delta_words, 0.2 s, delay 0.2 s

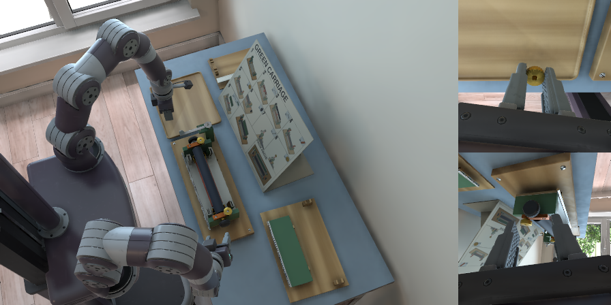R -63 1337 429, 11 69 72, -96 25 -9, 46. L -252 1423 928, -1 100 -1, 16 -1 -99, 24. Base. Camera 1474, -2 88 47, 100 2 0

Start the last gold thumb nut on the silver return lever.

R near 1 L right 60 up 87 near 39 cw 3 close 24 B500500500
